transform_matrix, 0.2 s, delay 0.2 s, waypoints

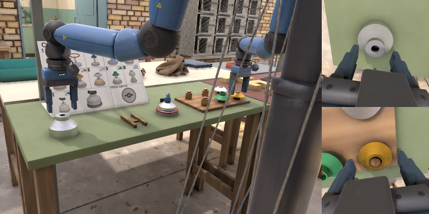R 391 -406 58, 0 0 -100, 0 -100 0, 84. L 406 424 93, 0 0 -100, 0 -100 0, 64. Base. Camera -408 623 379, 77 -55 -33, -56 -82 6
right matrix: 1.000 0.001 0.000 0.391 0.001 -1.000 -0.001 -0.406 0.000 0.001 -1.000 0.058; gripper: 0.084
left matrix: 1.000 0.001 -0.002 0.406 0.001 -1.000 0.001 0.424 -0.002 -0.001 -1.000 0.093; gripper: 0.064
base: 0.000 0.000 0.000

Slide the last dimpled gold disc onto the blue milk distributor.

right matrix: 1.000 0.000 0.000 0.391 0.000 -1.000 0.000 -0.406 0.000 0.000 -1.000 0.042
left matrix: 1.000 0.001 0.001 0.406 0.001 -1.000 0.001 0.425 0.001 -0.001 -1.000 0.093
